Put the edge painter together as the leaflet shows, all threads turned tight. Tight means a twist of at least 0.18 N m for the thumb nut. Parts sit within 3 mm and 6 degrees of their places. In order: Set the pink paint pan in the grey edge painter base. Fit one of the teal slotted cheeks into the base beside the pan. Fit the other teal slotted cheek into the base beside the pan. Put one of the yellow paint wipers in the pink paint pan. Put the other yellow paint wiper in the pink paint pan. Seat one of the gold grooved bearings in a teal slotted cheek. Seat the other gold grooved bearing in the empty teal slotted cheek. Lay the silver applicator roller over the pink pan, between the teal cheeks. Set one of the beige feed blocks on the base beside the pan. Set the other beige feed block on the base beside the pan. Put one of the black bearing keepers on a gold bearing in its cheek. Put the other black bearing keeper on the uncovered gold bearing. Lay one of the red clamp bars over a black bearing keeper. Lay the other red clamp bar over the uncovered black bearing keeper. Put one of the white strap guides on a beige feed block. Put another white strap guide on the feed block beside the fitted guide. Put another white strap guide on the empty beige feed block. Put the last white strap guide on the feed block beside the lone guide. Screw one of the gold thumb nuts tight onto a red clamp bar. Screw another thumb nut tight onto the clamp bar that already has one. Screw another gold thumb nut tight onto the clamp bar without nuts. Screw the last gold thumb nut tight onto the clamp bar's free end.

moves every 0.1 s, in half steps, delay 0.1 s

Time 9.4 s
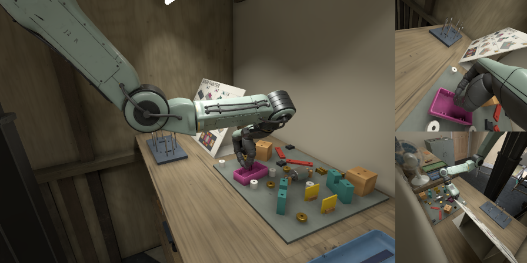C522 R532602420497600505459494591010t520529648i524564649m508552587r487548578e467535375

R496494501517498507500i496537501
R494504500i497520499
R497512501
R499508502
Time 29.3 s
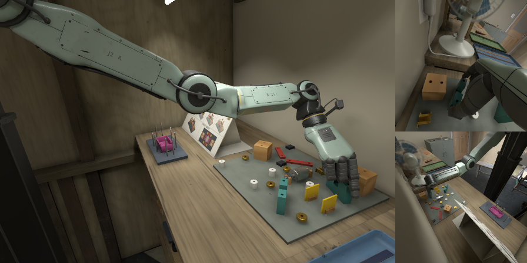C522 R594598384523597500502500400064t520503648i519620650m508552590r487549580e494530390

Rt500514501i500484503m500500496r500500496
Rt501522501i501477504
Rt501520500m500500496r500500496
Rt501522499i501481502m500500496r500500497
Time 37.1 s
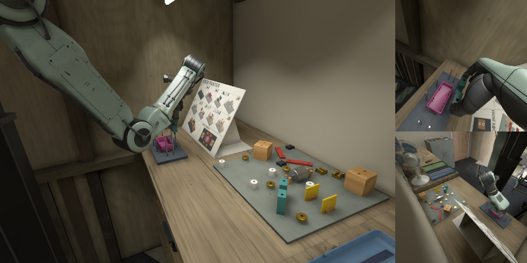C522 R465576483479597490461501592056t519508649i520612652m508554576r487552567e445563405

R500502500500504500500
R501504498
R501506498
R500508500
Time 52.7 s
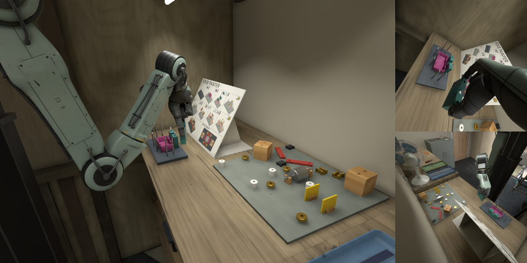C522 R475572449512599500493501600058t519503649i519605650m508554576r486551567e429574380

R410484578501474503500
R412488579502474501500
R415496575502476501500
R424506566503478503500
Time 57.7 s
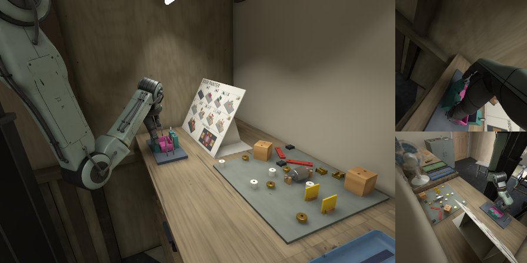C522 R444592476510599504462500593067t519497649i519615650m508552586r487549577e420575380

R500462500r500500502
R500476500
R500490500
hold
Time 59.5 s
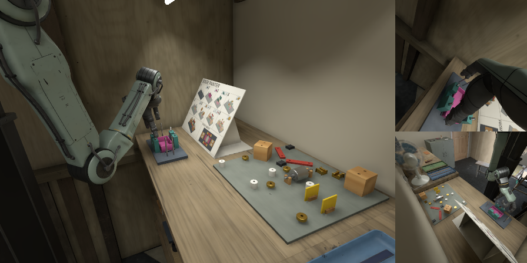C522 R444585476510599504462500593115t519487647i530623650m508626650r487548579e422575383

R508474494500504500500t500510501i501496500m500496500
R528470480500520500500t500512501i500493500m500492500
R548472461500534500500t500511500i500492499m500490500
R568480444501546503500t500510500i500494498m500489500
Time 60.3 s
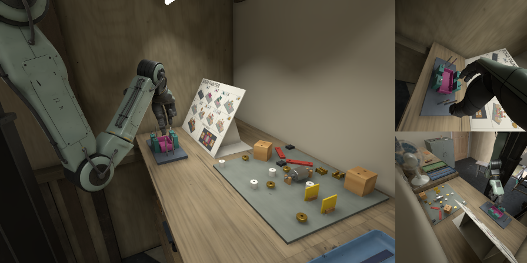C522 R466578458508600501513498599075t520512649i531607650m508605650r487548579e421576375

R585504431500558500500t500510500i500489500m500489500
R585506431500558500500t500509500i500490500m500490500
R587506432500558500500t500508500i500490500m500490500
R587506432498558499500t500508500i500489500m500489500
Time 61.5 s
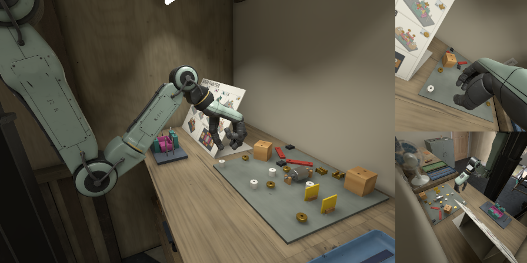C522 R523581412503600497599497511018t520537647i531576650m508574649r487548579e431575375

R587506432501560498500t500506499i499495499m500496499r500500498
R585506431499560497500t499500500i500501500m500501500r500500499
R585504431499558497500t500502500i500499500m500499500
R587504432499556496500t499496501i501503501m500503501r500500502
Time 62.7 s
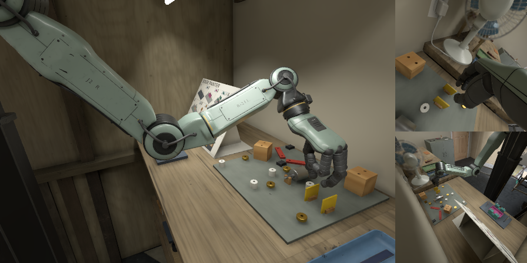C522 R575588369502600496543496410020t519537649i531576650m508576650r487548580e477552379

R513526492
R502518501
hold
R499502502500500500500
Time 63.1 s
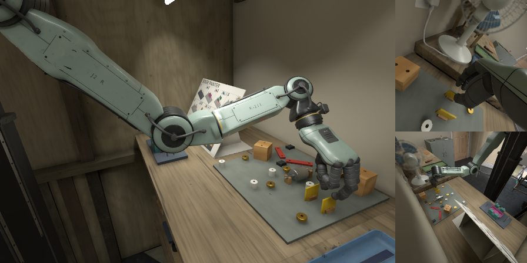C522 R578593367502600495536495407020t519537649i531576650m508576650r487548580e479551379

R500500500
hold
hold
R500500500t500501500
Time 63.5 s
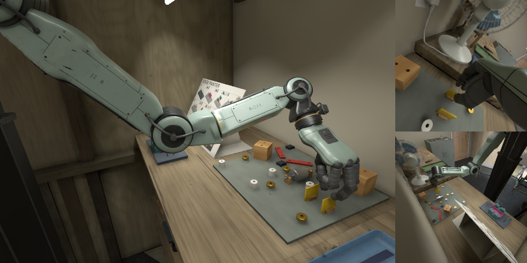C522 R578593367502600495536495407020t519537649i531576650m508576650r487548580e479551379

R500508500t500504500i500496500m500496500
R500516500500498500500t500505500i500495500m500495500
R499524502t500505500i500495500m500495500
R500526500t500505500i500495500m500495500
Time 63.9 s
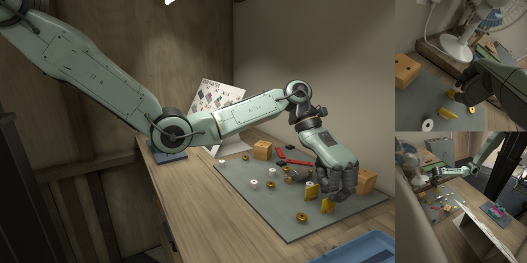C522 R578596367502600495537495407011t520541649i531571650m508571650r487548580e478551379

R500522500t500504500i500495500m500495500
R500514500t500504500i500495500m500495500
Rt500505500i500494500m500495500
Rt500501500i499498500m500499500
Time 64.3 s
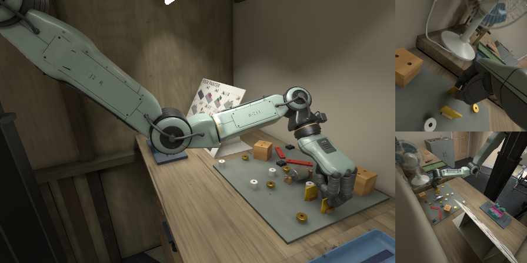C522 R578600367502600495537495407002t520545649i531566651m508566650r487548580e478551379

Rt500507497i499497498m500497498r500500498
R500502500t501514494i498495497m499495496r500500496
Rt502518493i498492497m499492496
Ri498492497r500500496
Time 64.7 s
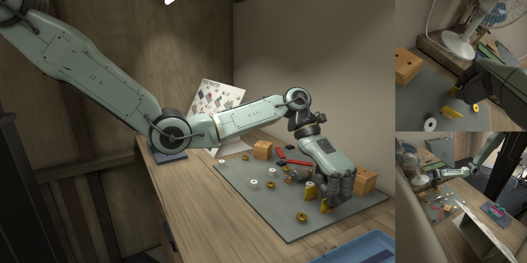C522 R578600367502600495537495407000t519547648i531565650m508565649r487548577e478551379

Rr500500497
Rr500500497
R500498500r500501497
R500486500
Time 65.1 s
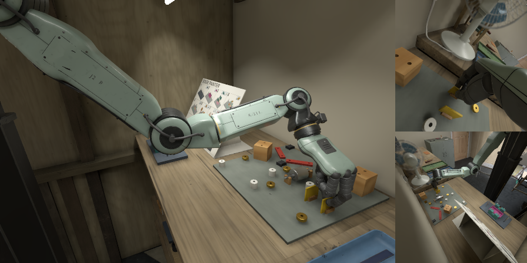C522 R578600367502600495537495407000t519547648i530565650m508565650r487549573e478551379

R497470503500498500500r500501497
R482452515500488500500
R467444529500478500500r500501497
R452452543500468500500
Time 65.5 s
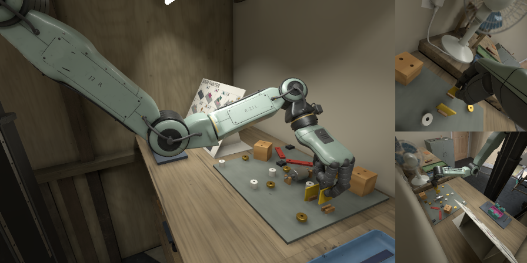C522 R575590371503600496545495411000t519547648i530565650m508565650r487550569e474555379

R443466553500460500500
R437476559500452500500r500501499
R428482567500446500500
R420488573499444502500
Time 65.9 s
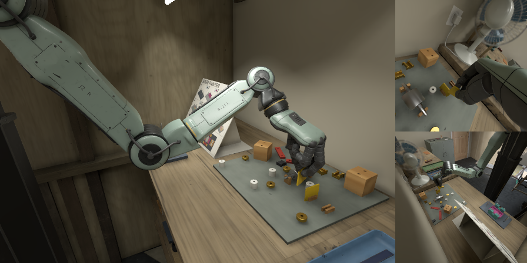C522 R561584384505600497573494432000t519547648i530565650m508565650r487551568e458565380

R417492574499442502500
R419494575500442500500
R421494575502442501500
R418494577501442503500
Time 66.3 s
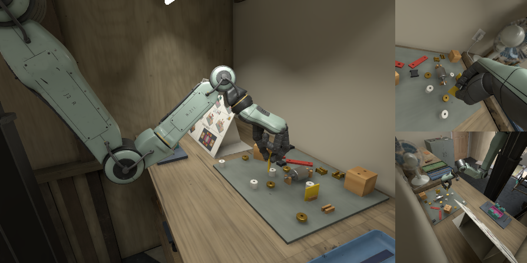C522 R543582400506600498595493470000t519547648i530565650m508565650r487551568e442572378

R419494575501440503500
R419494575502440501500
R421494575502442501500
R421494575501442503500
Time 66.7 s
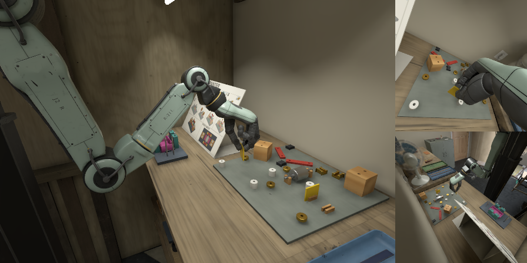C522 R525580417507600500599493514000t519547648i530565650m508565650r487551568e430575375

R419494575501442503500
R418494577501440503500
R420492577504440501500
R421492575504442501500
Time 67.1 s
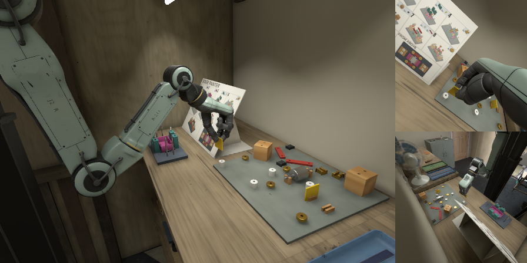C522 R507579434506600503583493556000t519547648i530565650m508565650r487551568e425576373

R419494575501442503500
R419494575501440503500
R421494575501440503500
R420494577501442503500t501515495m500493496
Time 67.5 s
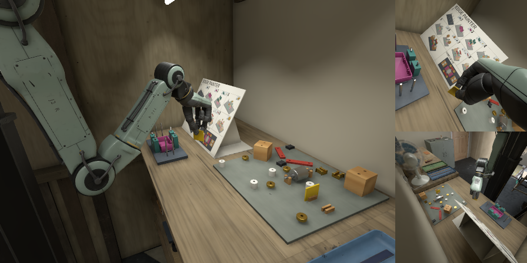C522 R492578448504600505555494583000t519547648i530565650m508565650r487551568e424576375

R420492577501442503500
R420492577503442503500
R421494575503442503500
R421498575501440503500
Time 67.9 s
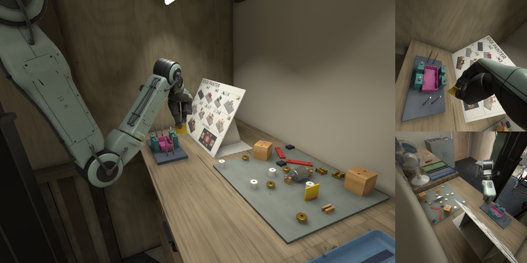C522 R472576467501600506509494599000t519547648i530565650m508565649r487551568e428574383

R421504575501440503500
R426514573501446503500
R435524563501454503500
R452536545501464503500
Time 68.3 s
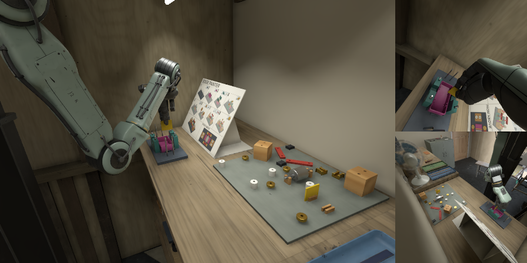C522 R456579482498600505469495595000t519547648i530565650m508565649r487551568e431571393

R473548525501480503500
R491548510
R497538503
R500522500502500501500
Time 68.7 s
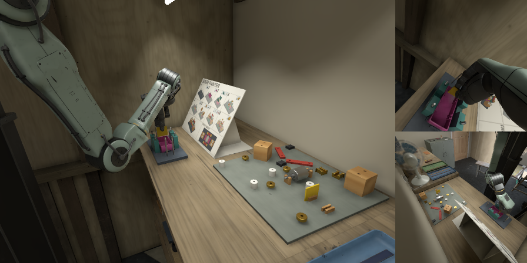C522 R452588485497600505461494592000t519547648i530565650m508565649r487551568e429572392

R500510500
hold
hold
hold
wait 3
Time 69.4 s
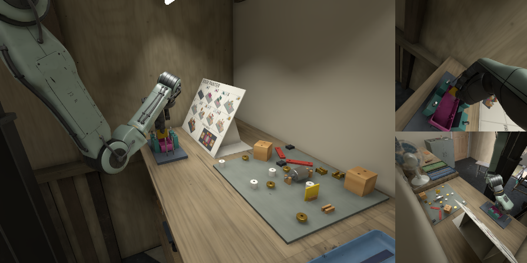C522 R452590486497600506461494592000t519547648i530565650m508565649r487551568e429572391

R501500498499502504500
R501500498498504508500
R503500499498504506500
hold
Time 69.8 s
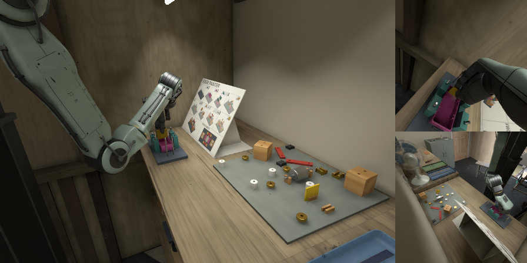C522 R452590485494600505463493592000t519547648i530565650m508565649r487551568e429572391

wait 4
R498498499
R498500499500498500500
R498506499
R500508500
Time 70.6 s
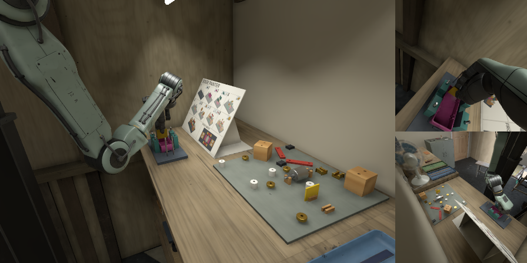C522 R452590485493600505462493592000t519547648i530565650m508565649r487551568e429572391

R500510500
R500510500
R500500500
hold
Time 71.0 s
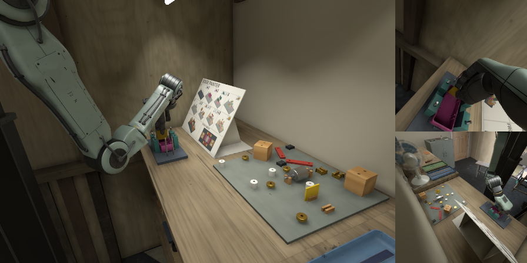C522 R452591485493600505462493592000t519547648i530565650m508565649r487551568e429572391

hold
hold
hold
hold
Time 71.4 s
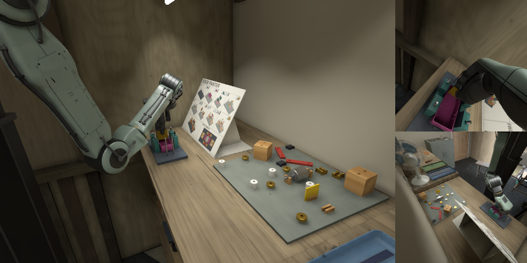C522 R452591485493600504462493592000t519547648i530565650m508565649r487551568e429572391

R500496500
R500492500
R500490500
hold
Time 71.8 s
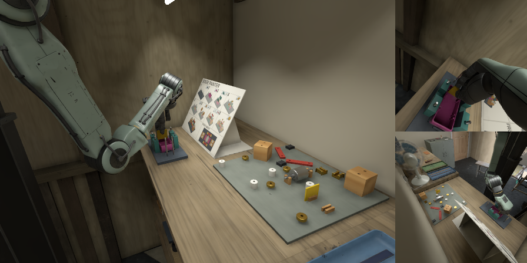C522 R452590485493600505462493592000t519547648i530565650m508565649r487551568e430572392

R500496500497500501500
hold
hold
hold
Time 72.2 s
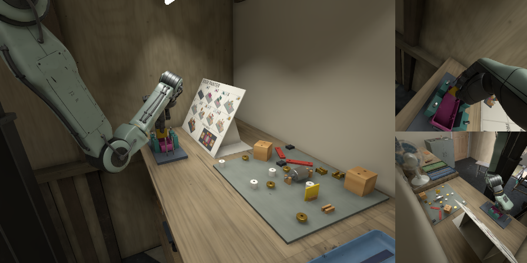C522 R452589485493600503462494592000t519547648i530565650m508565649r487551568e430571392

hold
R501500498501502498500
R498502499501502496500
R498506499501502496500
R498508499
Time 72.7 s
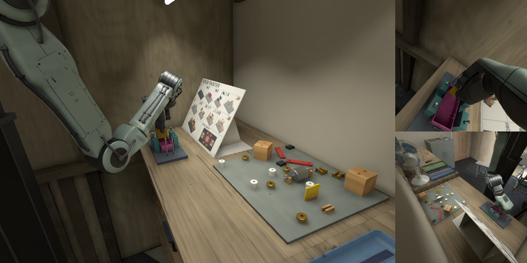C522 R452589485494600504463494593000t519547648i530565650m508565649r487551568e429572391

R500508500
R500510500
R500510500
R500508500
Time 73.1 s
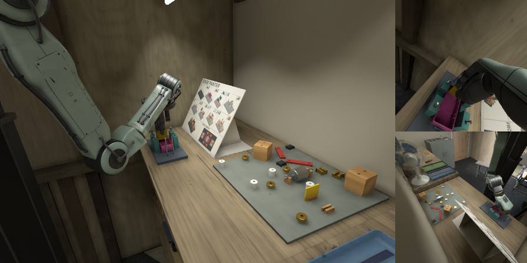C522 R452592485495600504464494593000t519547648i530565650m508565649r487551568e428572391

R501508498
R501510498
R500510500
R500508500t502515494i499493497m499493497
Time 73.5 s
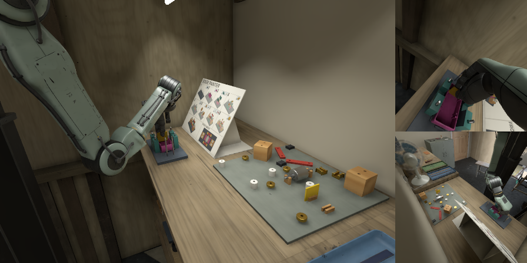C522 R452594485495600504463494593000t519547648i530565650m508565649r487551568e428572390

R500508500
R500508500
R500510500
R498510499
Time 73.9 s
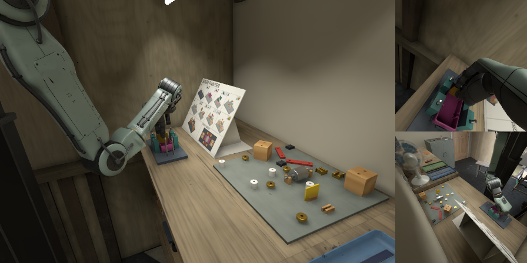C522 R452595485495600504463494593000t519547648i531565649m508565649r487551568e428573389

R498506499
R500502500
hold
hold
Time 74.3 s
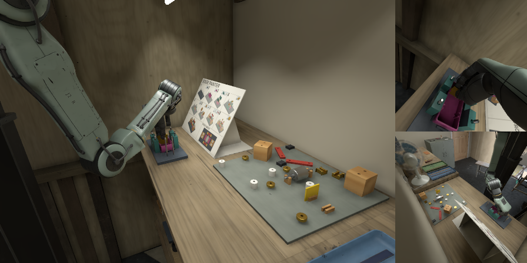C522 R452597485495600504463494593000t519547648i531565649m508565649r487551568e427573389

R500502500t502511496i499495498m500494497
Rt501504499i500498499m500498499
Rt500499500i500501500m500501500
hold
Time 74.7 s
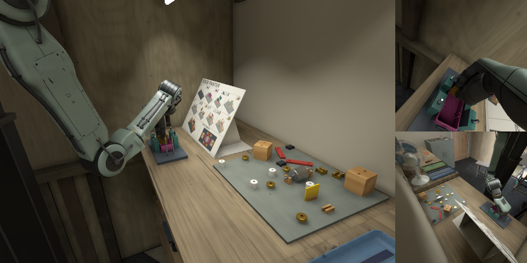C522 R452597485495600504463494593001t520546648i531566650m508566650r487551568e427573389

Ri500501500m500501500
Rt500499500i500501500m500501500
Rt500497500i500503500m500503500
R500496500t500492500i500507500m500508500r500499503
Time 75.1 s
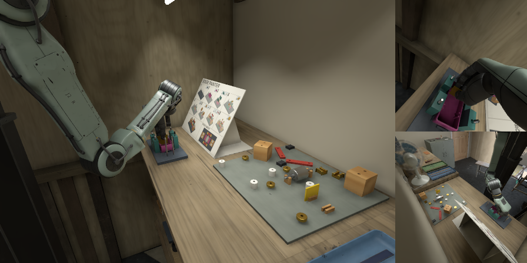C522 R452597485495600504463494593004t519545648i531567650m508567650r487551568e427573389

R500482500i500507500m500508500r500498507
R501466498501502498500i500506500r500497508
R509452492500506500500r500498508
R520442483500514500500
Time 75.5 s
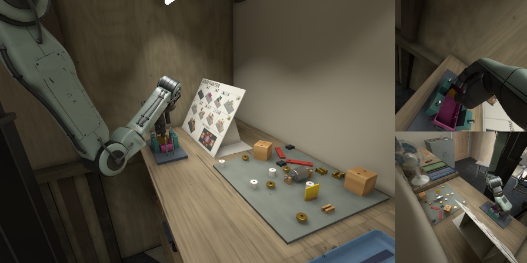C522 R452590484496600505465494594019t519537648i531575650m508576650r487548576e428572390

R544446462500532500500r500500503
R565460443500548500500
R574476434500556500500
R578488428498558499500
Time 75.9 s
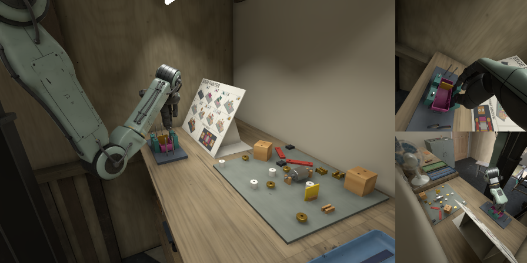C522 R465581474497600507497493600020t520537648i531576650m508576650r487548579e428574384

R580496429498560499500
R581502432498560499500
R579504431497560497500
R580504429497560497500
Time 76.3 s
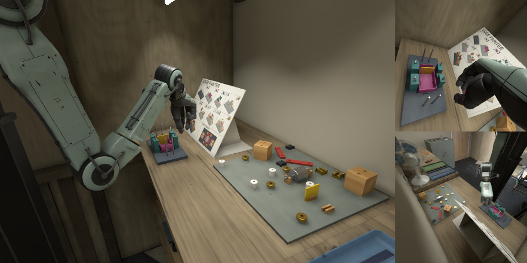C522 R483580458500600507542494591020t520537648i531576650m508576650r487548579e424575377

R580502429499560497500
R582502430498560499500r500500501
R582504430496560499500
R581504432497560497500
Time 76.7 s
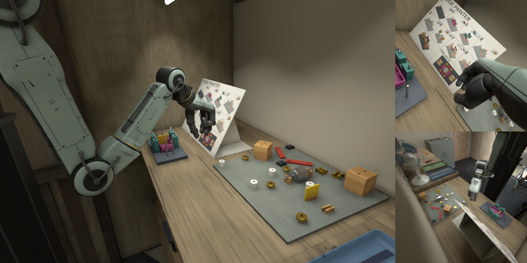C522 R501581443502600505577495563020t520537648i531576650m508576650r487548580e424576374

R581502432497562497500
R580502429496560499500
R580504429496560499500
R582502430497560497500
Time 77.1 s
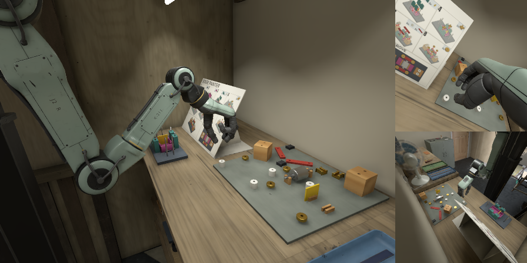C522 R518581427504600503597495522020t520537648i531576650m508576650r487548580e429575376

R581502432497560497500
R581502432498560499500
R581504432498560499500
R583502430496562499500
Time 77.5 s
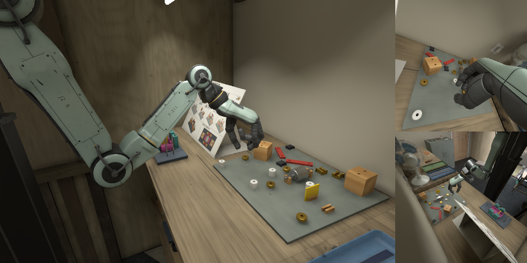C522 R536582412505600501597495477020t520537648i531576650m508576650r487548580e439572380

R582502430496562499500
R582502430496560499500
R581504432498560499500
R581506432498558499500
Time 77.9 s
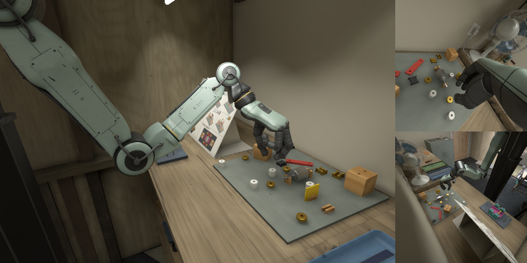C522 R554582396504600498576496436020t520537648i531576650m508576650r487548580e455565384

R578512433496556499500
R573518437498554499500
R559528448498544499500
R546536460498534499500
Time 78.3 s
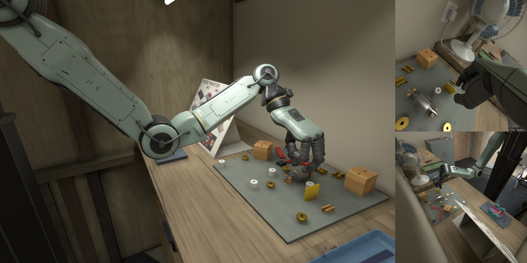C522 R569586383502600496546495411020t520537648i531576650m508576650r487548580e472555385

R527536475498520499500
R509528490498508499500
R503516499
hold
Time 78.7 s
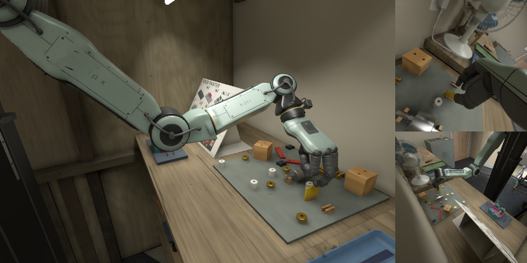C522 R573592380501600495537495407020t520537648i531576650m508576650r487548580e476552385

hold
hold
hold
R499508502500498500500t500499500m500499500
R499518502t500502500i500497500m500496500
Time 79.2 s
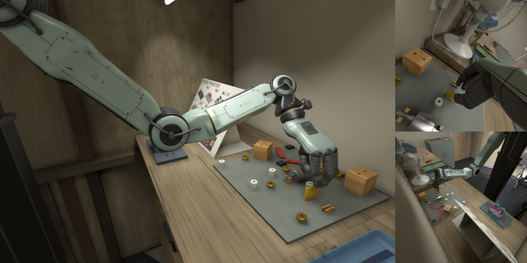C522 R573593380502600495538495408020t520537648i531576650m508576650r487548580e476552385

R500526500500498500500i500496500m500495500
R500528500m500495500
R500524500t500503500i500496500m500495500
R500516500i500496500m500495500
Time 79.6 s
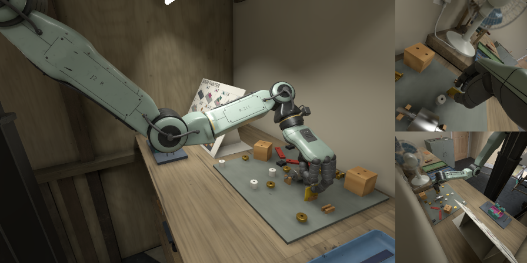C522 R573599380501600495538495408012t520539648i531572650m508570650r487548580e475553384

Rt500502501i500496500m500495500
Rt500503501i499496500m500495500
Rt500503500i499496500m500495500
Rt500505500i500495500m500497500
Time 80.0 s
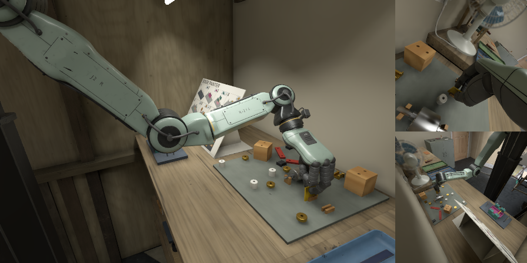C522 R573600380502600495538495408004t520542649i531566650m508564650r487548580e475553384

Rt500501500i500495500m500499500
Rt500507498i500499499m500497498r500500499
Rt501513496i499497498m499494497r500500496
Rt502519493i498495497m499491495
